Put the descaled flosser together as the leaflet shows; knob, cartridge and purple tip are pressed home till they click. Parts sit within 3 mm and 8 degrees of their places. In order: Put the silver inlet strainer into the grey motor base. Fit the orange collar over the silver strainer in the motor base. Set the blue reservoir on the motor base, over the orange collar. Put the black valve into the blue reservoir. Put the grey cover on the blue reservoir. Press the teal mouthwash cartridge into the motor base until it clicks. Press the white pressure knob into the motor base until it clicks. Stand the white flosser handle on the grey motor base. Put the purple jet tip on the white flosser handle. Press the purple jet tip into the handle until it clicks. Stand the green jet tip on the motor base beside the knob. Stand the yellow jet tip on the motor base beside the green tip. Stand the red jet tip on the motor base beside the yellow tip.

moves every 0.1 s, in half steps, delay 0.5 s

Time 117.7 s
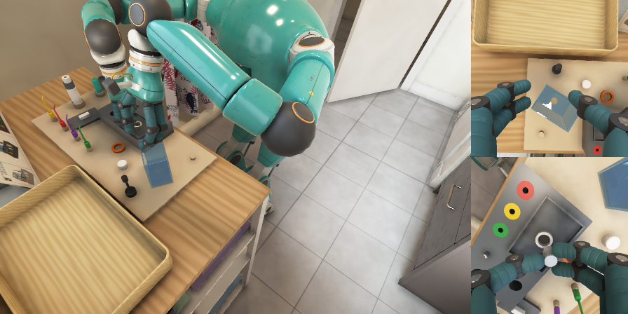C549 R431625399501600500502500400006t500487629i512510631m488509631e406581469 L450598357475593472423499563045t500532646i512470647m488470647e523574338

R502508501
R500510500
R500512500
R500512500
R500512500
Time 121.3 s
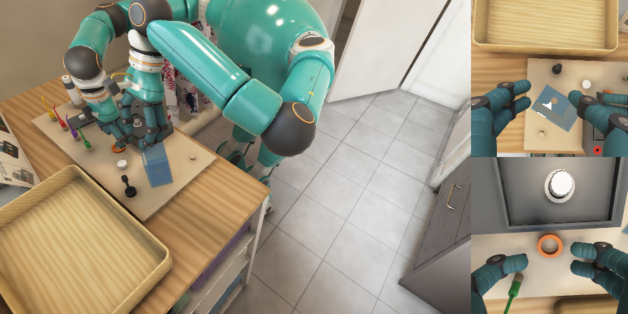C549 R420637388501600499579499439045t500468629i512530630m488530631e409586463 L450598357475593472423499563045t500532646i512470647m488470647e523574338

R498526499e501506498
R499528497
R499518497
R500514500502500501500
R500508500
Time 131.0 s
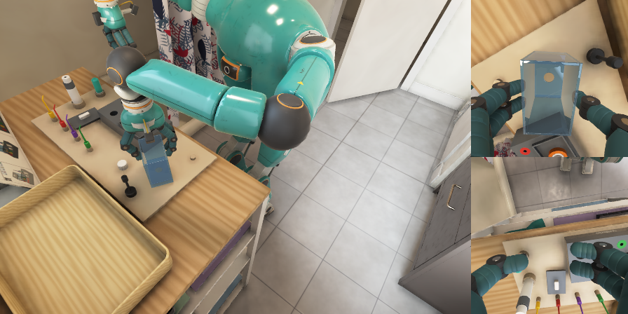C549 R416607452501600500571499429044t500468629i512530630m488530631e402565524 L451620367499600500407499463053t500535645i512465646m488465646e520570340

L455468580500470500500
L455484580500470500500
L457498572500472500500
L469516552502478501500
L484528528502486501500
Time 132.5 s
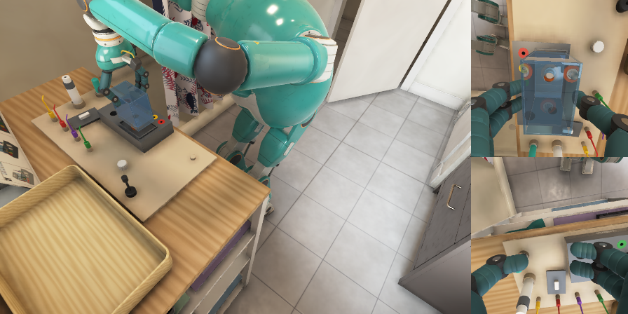C549 R415607452501600500570499429044t500468629i512530630m488530631e402565524 L432607401495600499437497422053t500535645i512465646m488465646e495560359

L507500500501500498500
L498500499501500494500
L489504498504502486500
L485508498506502482500
L487510499505500487500
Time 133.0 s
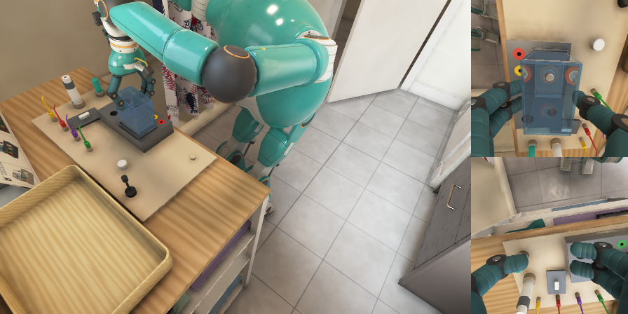C549 R415607452501600500570499429044t500468629i512530630m488530631e402565524 L434610401488599497438490422053t500535645i512465646m488465646e498561356

L491506499
hold
hold
hold
Lt500487497i500510498m500510498
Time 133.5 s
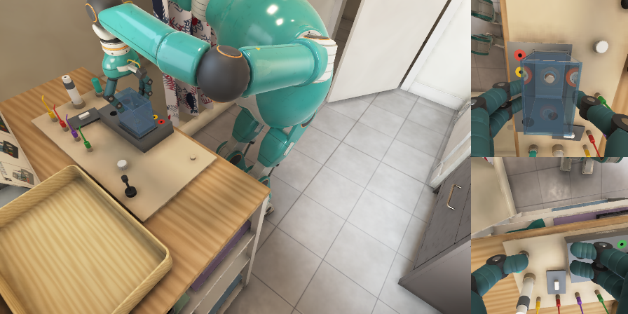C549 R415607452501600500570499429044t500468629i512530630m488530631e402565524 L432612401498600500437499422053t500535645i512465646m488465646e494563359

L500498500t500495500i500504500m500504500
Lt500501500i500499500m500499500
L500496500t500502500i500498500m500498500
L500496500t500503500i500497500m500497500
L500490500t500504500i500496500m500496500
L500472500498500499500t500506500i500494500m500494500
L500458500i500496500m500496500
L500468500m500497500
Li500499500
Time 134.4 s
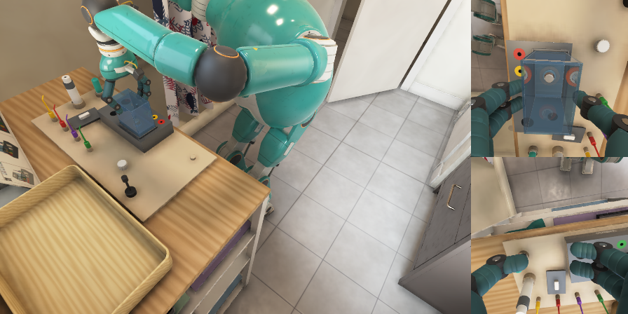C549 R416607452501600500571499429044t500468629i512530630m488530631e402565524 L431612401498600500437499422057t500537646i512463647m488463647e494563360

hold
hold
L502480489500510500500t500492500i500509500m500508500
L503464472500520500500t500488500i500512500m500512500
L505466445500528500500t500488500i500512500m500512500
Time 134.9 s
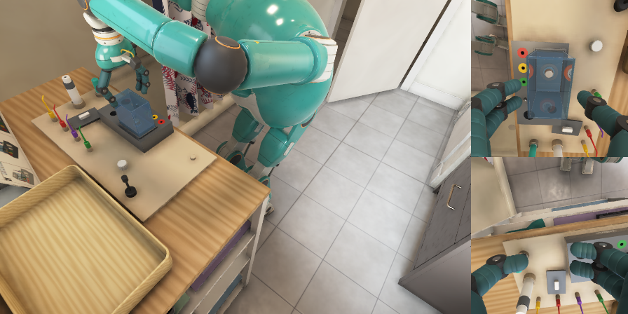C549 R416607452501600500570499429044t500468629i512530630m488530631e402565524 L431605401499600500437499422068t500543646i512458647m488458647e494559361

L506482422500534500500t500488500i500512500m500512500
L507500409500538500500t500498500i500501500m500501500
L508514407500538500500t500494499i500505499m500505499
L507524406500538500500t500496500i500504500m500504500
L506530411500538500500t500495500i500505500m500505500
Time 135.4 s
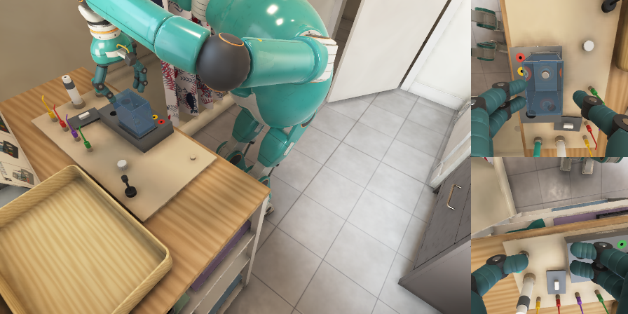C549 R416607452501600500571499429044t500468629i512530630m488530631e402565524 L432599394499600500427499431049t500534646i512468647m488467647e496558359

L508538412500538500500t500497500i500504500m500505500
L508544416500538500500t500495498i500504499m500504499
L506554422500538500500t500489497i500508498m500508498
L507560434500538500500t500497500i500502500m500502500
L505558456497530501500t500503502i500499501m500499501e513522487
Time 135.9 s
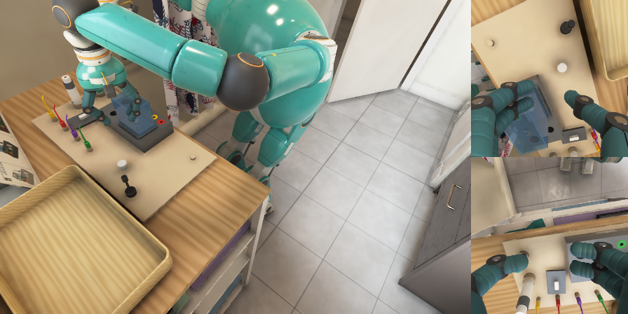C549 R416607452501600500571499429044t500468629i512530630m488530631e402565524 L434603369499600501408499461033t500525646i512475647m488475647e504563350

L502546478499522502500t500506502
L500524493
L498508499500504500500
hold
hold
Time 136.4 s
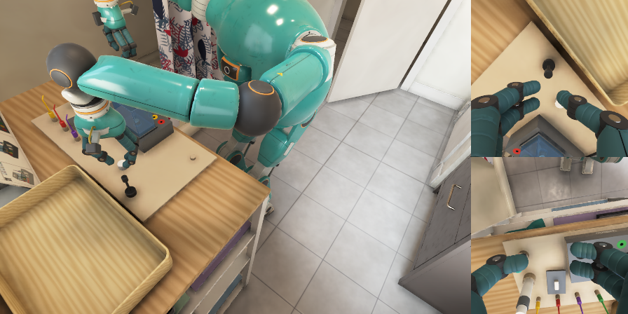C549 R416607452501600500570499429044t500468629i512530630m488530631e402565524 L436616351500600501400500491021t500518644i512481646m488480646e509570345

L500512500t500495500i500504500m500504500
L502526501t500497499i500502499m500502499
L502528501498498499500t500492497i500506498m500506498
L500522500t500498500i500501500m500501500
L499514502t500493498i500505499m500505499
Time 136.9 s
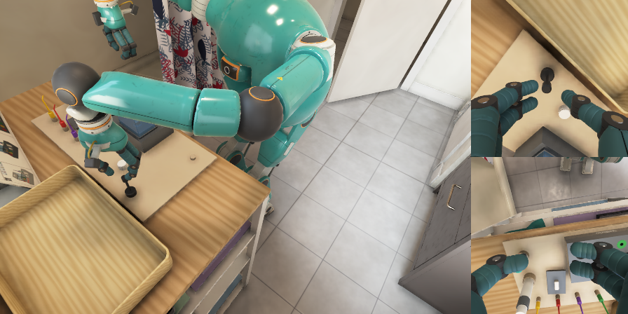C549 R416607452501600500570499429044t500468629i512530630m488530631e402565524 L435621349499600501400499499028t500523646i512479647m488478647e510572344

Lt500501501i500501501m500501501
Lt500498500i500502500m500502500
Lt500493497i500506498m500506498
Lt500499501i500503501m500503501
Lt500499502i500503501m500503501
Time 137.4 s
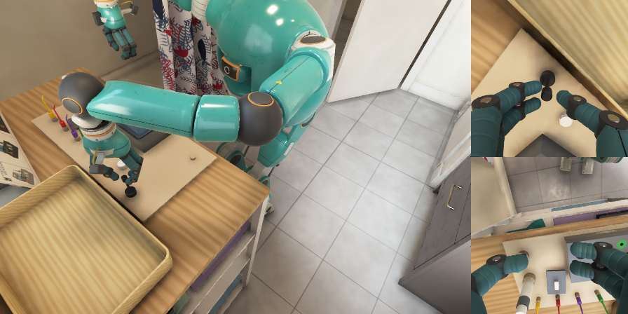C549 R416607452501600500571499429044t500468629i512530630m488530631e402565524 L436626349500600500400500498018t500517644i512483646m488482646e510574344

Lt500500502i500502501m500502501
Lt500497501i500504500m500504500
Lt500495500i500505500m500505500
Lt500501500
Lt500498499i500501499m500501499
Lt500494497i500503498m500503498
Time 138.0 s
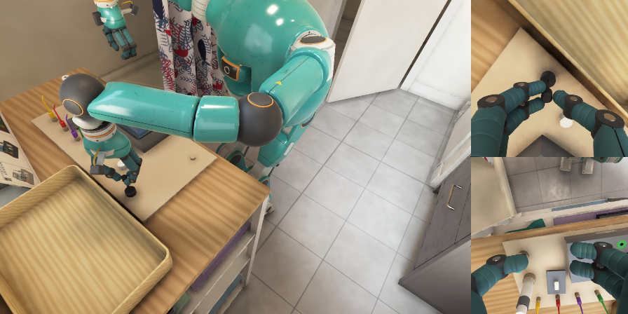C549 R416607452501600500571499429044t500468629i512530630m488530631e402565524 L436627350500600500400500498009t500513645i512487646m488487646e510575344

Lt500490495i500504497m500504497
Lt500491496i500505498m500505498
L500496500i500505498m500506498
L500472500500502500500m500507498
L500446504500506500500
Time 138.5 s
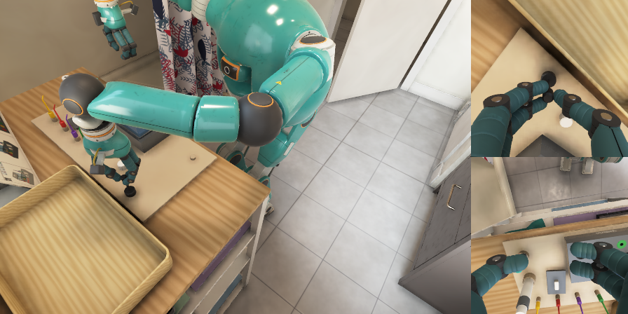C549 R416607452501600500571499429044t500468629i512530630m488530631e402565524 L436626350499600500400499498006t500513646i512491647m488490647e510575344

L498424522500516500500
L498414543500526500500
L498414562500530500500
L498420573500532500500
L498426582500532500500e484444530
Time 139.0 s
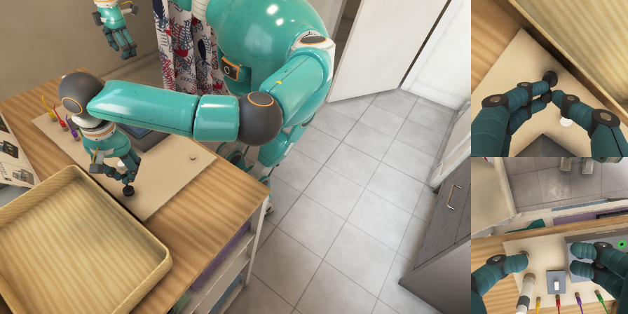C549 R416607452501600500571499429044t500468629i512530630m488530631e402565524 L435624349499600500400499499003t500510644i512491646m488490646e510574344

L498432590500532500500e484440535
L498440594500532500500e483438541
L497448598501532498500
L496458600500530500500
L495476602500530500500e472472544
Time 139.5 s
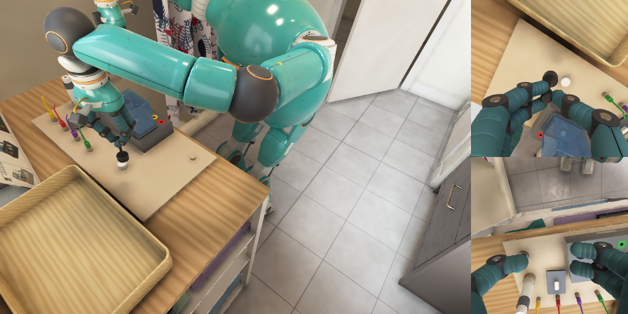C549 R416607452501600500570499429044t500468629i512530630m488530631e402565524 L435600364499600500403499524003t500510644i512491646m488490646e506560350

L498520582501528498500e480484530
L500558556502522501500e487508506
L499568525502512501500
L500556507
L500532500
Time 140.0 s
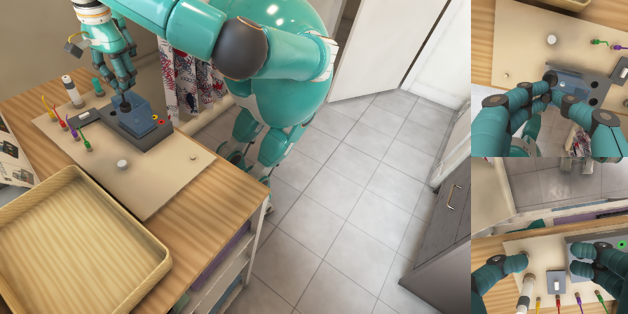C549 R416607452501600500570499429044t500468629i512530630m488530631e402565524 L434586391499600500415499552003t500510644i512491646m488490646e499548362

hold
L501500498
hold
L498504499501500498500
L489518498499500495500
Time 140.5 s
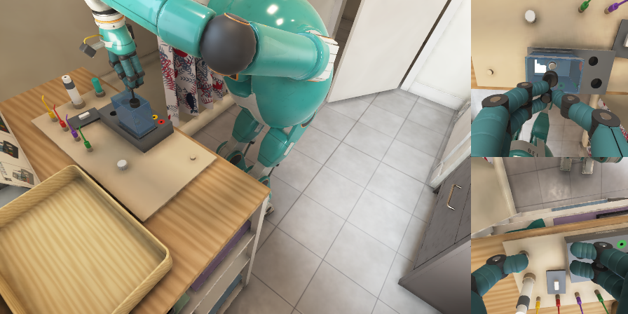C549 R415607452501600500571499429044t500468629i512530630m488530631e402565524 L434599402499600500422499563003t500510644i512491646m488490646e497552362

L482534499494500490500
L481542500495500488500
L487538499496500491500
L494526499
L498514499
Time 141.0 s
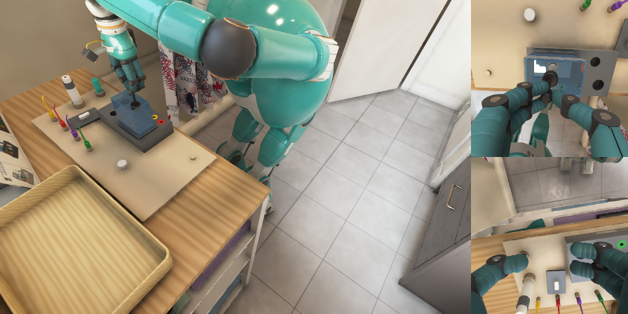C549 R416607452501600500571499429044t500468629i512530630m488530631e402565524 L434600401500600501422500563003t500510644i512491646m488490646e496553362

L500510500
L500512500
L500514500
L500514500
hold
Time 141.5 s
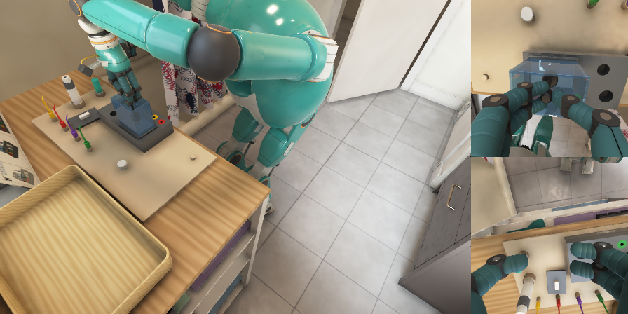C549 R415607452501600500571499429044t500468629i512530630m488530631e402565524 L431609401508600497423508563003t500510644i512491646m488490646e491557366

hold
hold
Rt500499502i500502502m500502502
Rt500490511i500511510m500511510
Rt500477516i500527516m500527516
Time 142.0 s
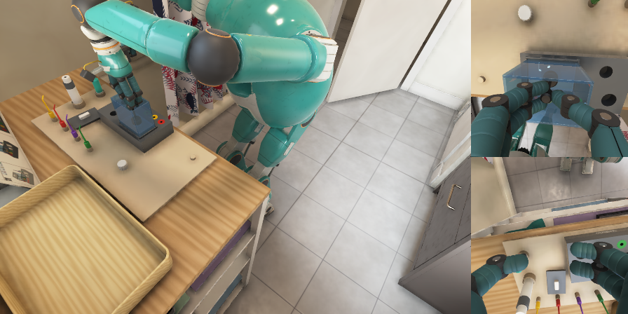C549 R416607452501600500571499429044t500468629i512530630m488530631e402565524 L431612401507600497423508563003t500510644i512491646m488490646e491558365

Rt500463514i500533514m500533514
Ri500528507m500528507
Rt500479500i500516501m500516501
Ri500510499m500510499
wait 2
R496480495t500511500i500490500m500491500 Lt500494498i500504499m500504498
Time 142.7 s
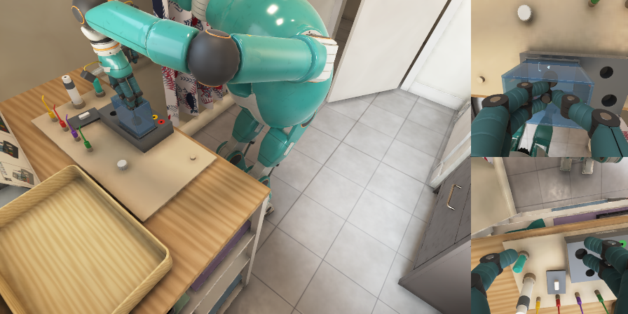C549 R416607452501600500570499429091t500446645i512555646m488555646e402565524 L431612401507600497423508563003t500510644i512491646m488490646e491558365

R486460485t500513500i500487500m500488500 L500500500t500500499i500499499m500500499
R467462462t500512500i500488500m500489500e497484459 Lt500505501i500494501m500495500
R449478442t500508499i500489499m500489499 Lt500507501i500493501m500494500
R438490428t500506500i500489500m500489500 Lt500507501i500493501m500494500
R434498424t500505500i500488500m500489500e495496425 L498498499t500506501
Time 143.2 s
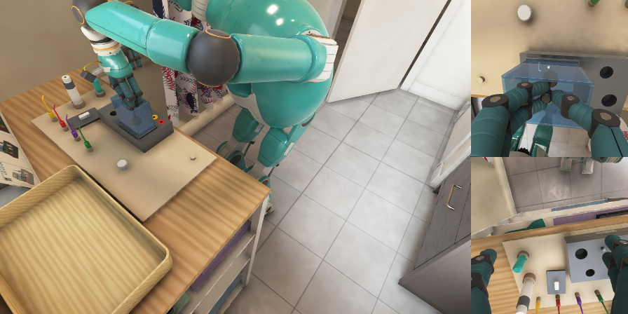C549 R415606452501600500570499429126t500426645i512574646m488574647e402564523 L431612401507600497423508563003t500510644i512491646m488490646e491558365

R432506423t500505500i500488500m500488500e502488427 L500496500i500498500m500499500
R432512423t500507500i500488500m500488500e503498428 L500492500
R434524426t500508500i500488500m500488500e504508423 L500474500t500502500i500501500
R440538432t500508500i500488500m500488500 L504454498t500501500
R463566457t500508500i500488500m500488500 L527448486t500499500
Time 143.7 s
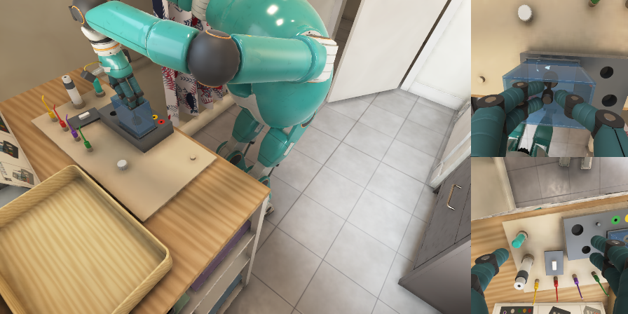C549 R405599440501600500570499429097t500442646i512555646m488556647e400563512 L431612401507600497423508563014t500516645i512485647m488485646e491559365

R486592485t500509500i500488500m500488500 L555452470501500503500
R497602498t500509500i500489500m500489500 L576464459
R500596500t500511500i500495500m500495500 L584474452501500503500t500499500e581480441
R500578500t500512500i500496500m500495500 L586484449502500501500
R502556501t500512500 L588488450502500501500
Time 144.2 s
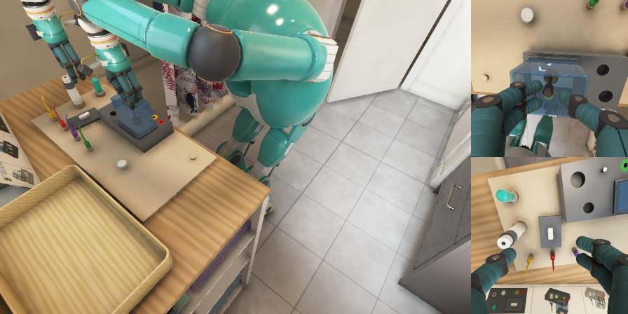C549 R387604420501600500570499429070t500451646i512538647m488539647e401564491 L431607401507600497423508563019t500520646i512483647m488484646e491556366

R502528501500498500500t500502499i500497499m500497499 L590494451502500501500
Rt500503499i500496499m500496499 L590494451502500501500
Ri500499500m500499500 L589498448502500501500
Rt500506499i500498500m500498500 L589500448501500503500e608506471
Rm500498500 L588504450501500503500e610508479
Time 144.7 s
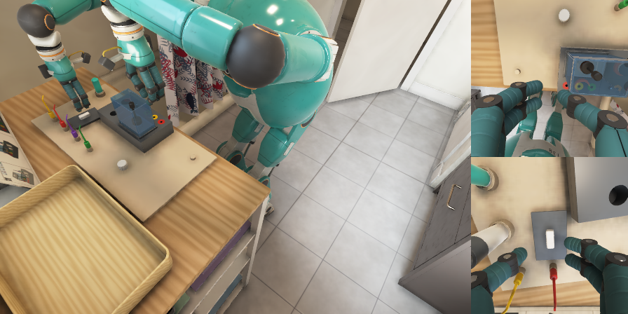C549 R386630418501600500570499429040t500468646i512525647m488526647e398577492 L453597388504600498422505563017t500518646i512484647m488484646e515551349

R500500500 L587508452502500501500e606516486
Rt500500501i500502501m500502501e500492500 L584514452502500501500e608516494
L579520456502500501500
Rm500503500 L559524467502500501500
L536526479
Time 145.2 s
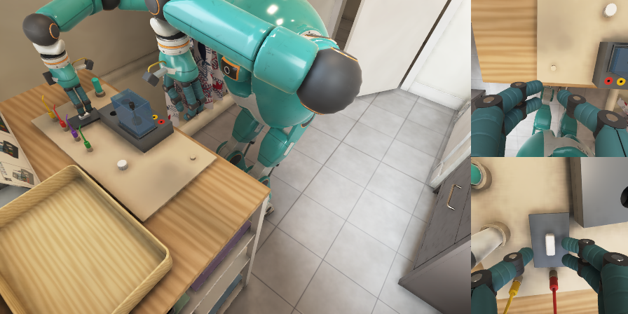C549 R386632418501600500571499430031t500474645i512522646m488522646e398577492 L477597374501600499422501563017t500518646i512484647m488484646e544553339

Ri500501500 L515516490
L504506498
hold
hold
R499514497t500504500i500495500m500496500
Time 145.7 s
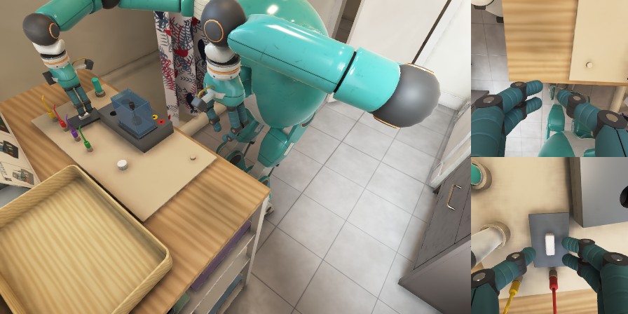C549 R386632418501600500571499430031t500475645i512523647m488524647e398576492 L497602363499600501422499563017t500518646i512484647m488484646e567557339

R499528497t500505500
R498530499t500505500m500496500
R500522500t500502499i500498499m500499500
R500514500t500504499i500496499m500497500 L500500500
Rt500501500i500498500m500499500
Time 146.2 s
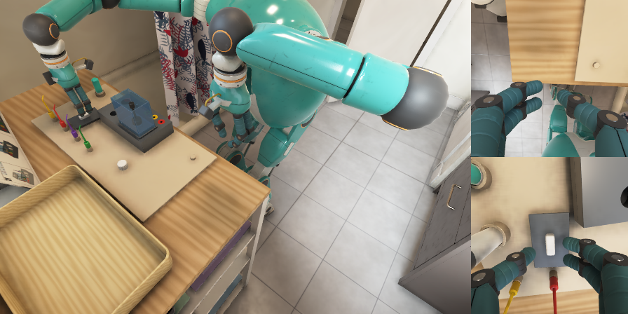C549 R386632418501600500571499430032t500475645i512524647m488524646e398577492 L498603363499600501422499563017t500518646i512484647m488484646e568558339

Rt500504499i500497499m500498499
Rt500499500i500501500m500499500
Rt500502501i500497501m500497501
Rt500503501i500497501m500497501
Ri500496501m500496501
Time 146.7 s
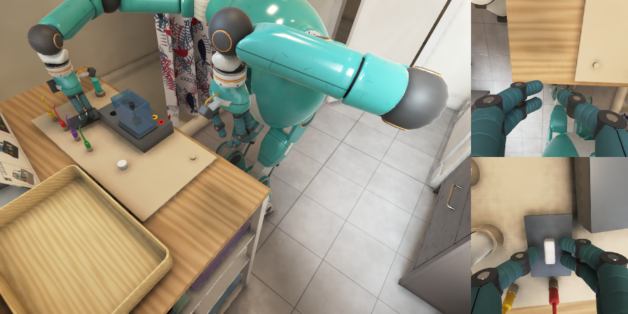C549 R386638417501600500571499430021t500481645i512518646m488520646e398580492 L498603363499600501422499563017t500518646i512484647m488484646e568558339

Rt500505500i500494500m500495500
Rt500505500i500494500m500494500
Rt500500499i500499500m500494500
Rt500499499i500499499m500497499
Rt500506498i500494498m500496498
Rt500512496i500491497m500494497
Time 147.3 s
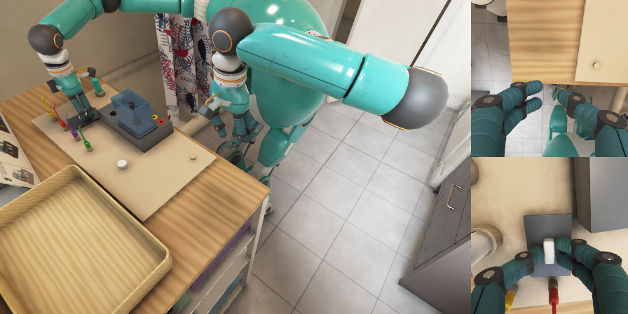C549 R386638417501600500571499430012t500485646i512514647m488515647e398579492 L498603363499600501422499563017t500518646i512484647m488484646e568558339

Rt500516494i500489496m500491496
R500496500
R500474500i500488495
R501446498500502500500t500513494
R503426499500508500500m500490496
R505422499500516500500
R510430494500528500500
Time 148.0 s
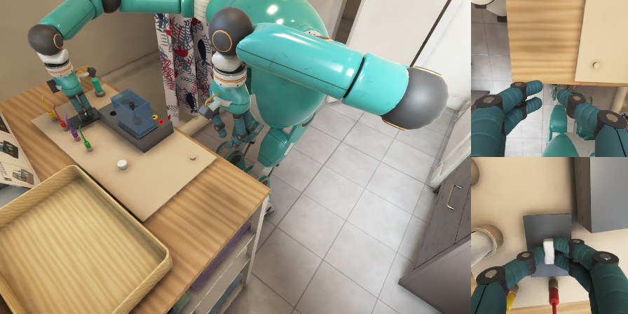C549 R386638417501600500571499430008t500487645i512512647m488512647e398579492 L498603363499600501422499563017t500518646i512484647m488484646e568558339

R518442492500536500500e507466488
R525450489500538500500e508470491
R529452487500538500500e508472486
R533454484500538500500
R535458484500538500500
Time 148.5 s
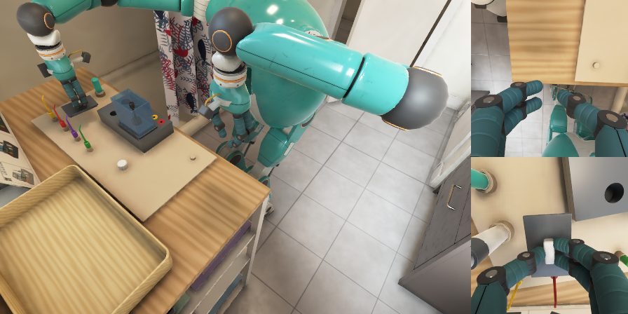C549 R386624417501600500566499425008t500487645i512512647m488512647e399574491 L498603363499600501422499563017t500518646i512484647m488484646e568558339

R538460483500538500500 L500500500
R539460481500538500500
R541462482501538498500
R542464481500538500500
R542468481500540500500
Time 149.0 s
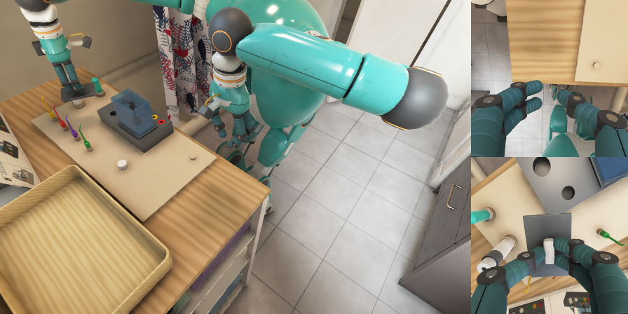C549 R394608414501600500533499406008t500487645i512512647m488512647e402565487 L498603363500600501422499563017t500518646i512484647m488484646e568558339

R544470480500538500500e516476481
R544472480500538500500e518472478
R547474479501538498500
R548480477499538497500
R549486476498538499500
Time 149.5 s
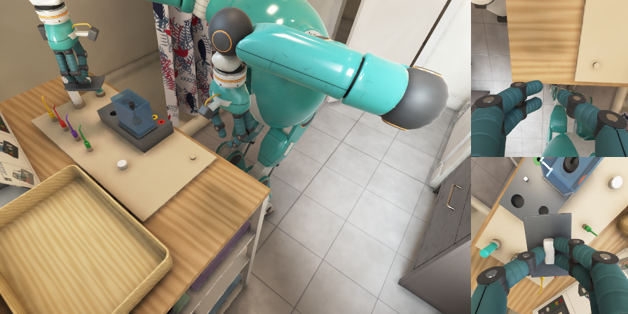C549 R404599409501600500501500400008t500487645i512512647m488512647e404560482 L498603362500600501422499563017t500518646i512484647m488484646e568558339

R547500479500540500500
R543514482500538500500
R527524486500530500500
R511524493500520500500
R503516499500512500500
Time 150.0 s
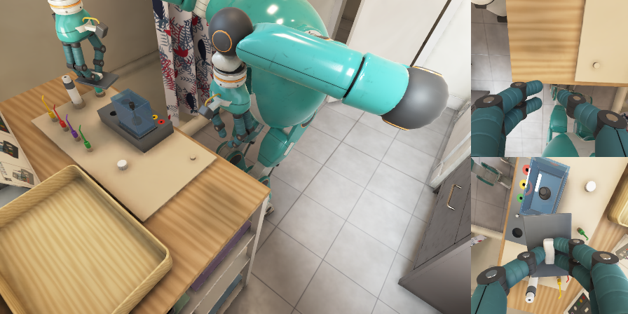C549 R416592404501600500465500406008t500487645i512512647m488512647e409554476 L498603362500600501422499563017t500518646i512484647m488484646e568558339

hold
hold
R520510502498500503500
R538522506494500510500e498492511
R538524506491498515500
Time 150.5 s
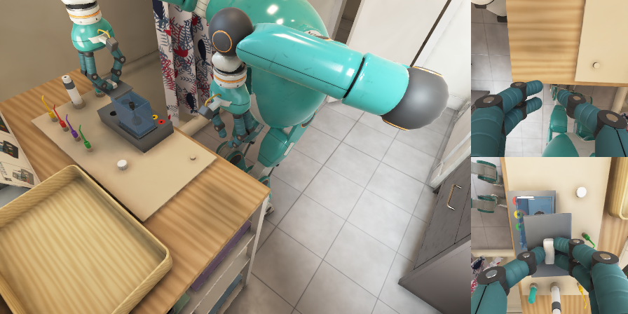C549 R425596399501600500438500421008t500487645i512512647m488512647e411554472 L498603362500600501422499563017t500518646i512484647m488484646e568558339

R529520506490498517500
R515516502496500511500
R504508500
R500506500
R500506500
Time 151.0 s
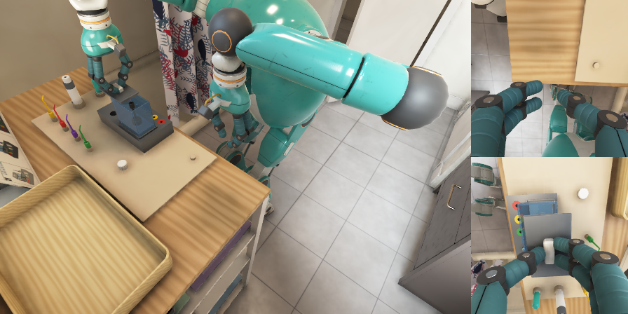C549 R430599400496600497438495422008t500487645i512512647m488512647e410553473 L498603362499600501422499563017t500518646i512484647m488484646e568557339

R504504500
R511502502
R509500501501500498500
R501500498501500494500
R494506499504500486500
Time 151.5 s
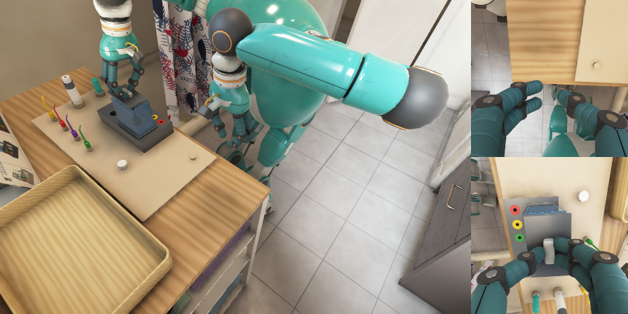C549 R433602401489599493438488422008t500487645i512512647m488512647e410553473 L498603362500600501422499563017t500518646i512484647m488484646e568558339

R489510498505500480500
R491508499504500486500
R494504499
hold
hold
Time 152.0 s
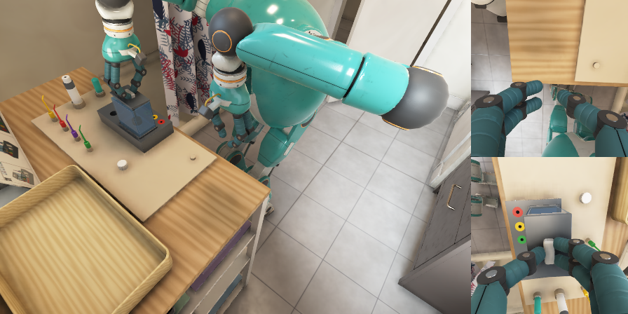C549 R435603401491599494438490422008t500487645i512512647m488512646e410554473 L498603363499600501422499563017t500518646i512484647m488484646e568558339

hold
Rt500506498i500494498m500495498
Rt500501500i500499500m500499500
R500498500t500499500i500502500m500502500
Rt500498500i500503500m500503500
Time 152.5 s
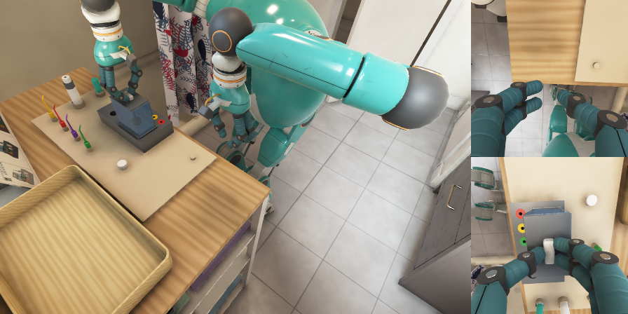C549 R433604400500600497438498422008t500487645i512512647m488512647e409557473 L498603363499600501422499563017t500518646i512484647m488484646e568558339

R500496500t500497499i500504499m500504499
R499492502t500492500i500508500m500507500
R493478508501496498500t500488500i500512500m500512500
R483468518501492498500
R463478539500488500500
R445496561502484501500e476502565
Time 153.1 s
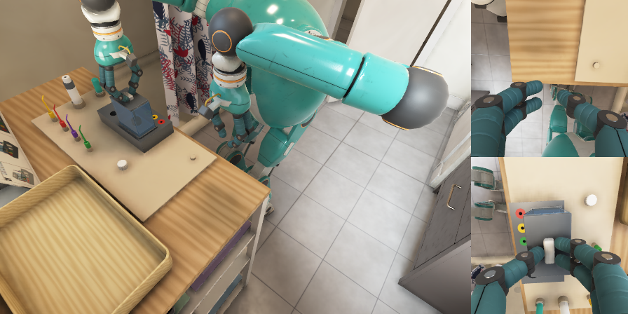C549 R433604400500600497438498422013t500485646i512514647m488514647e409556473 L498603363499600501422499563017t500518646i512484647m488484646e568558339

R434510572502482501500e471512576
R433518574502480501500e474516580
R433526574503480499500e478518580
R433530574503480499500
R431532573502480501500
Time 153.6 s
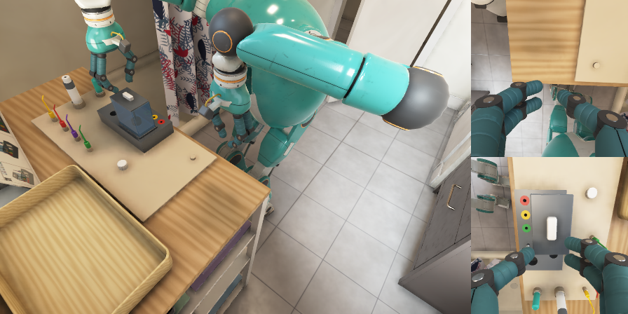C549 R427599407501600497443498418036t500473646i512526647m488526647e408555478 L498603362499600501422499563017t500518646i512484647m488484646e568557339

R434534572502480501500
R435538571502480501500
R436542569502478501500
R440544567502480501500
R444548562502482501500e506512552
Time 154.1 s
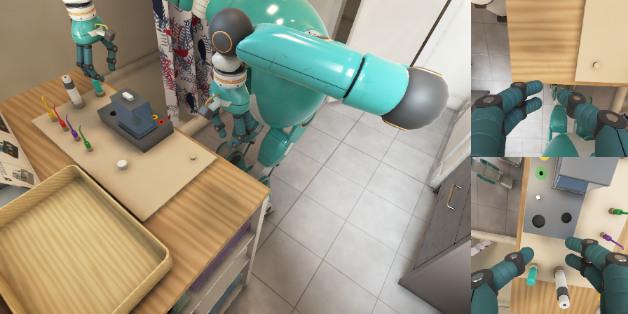C549 R407606429501600498462499408037t500472646i512527647m488527647e401561504 L498603362499600501422499563017t500518646i512484647m488484646e568558339

R460544544502484501500
R476536525500488500500
R488522512
hold
hold
